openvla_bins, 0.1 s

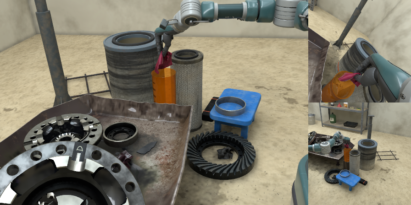R 31 -199 1202, -7 78 62, -64 -51 57, 0, tips 16 36 124, 25 47 125, 6 46 124, -10 43 56, -22 42 50. Camera 825, -6 -87 -48

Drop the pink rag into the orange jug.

128 136 130 128 128 128 0 128 128 128 128 128 128 128 128 128 128 128 128 128 128 128
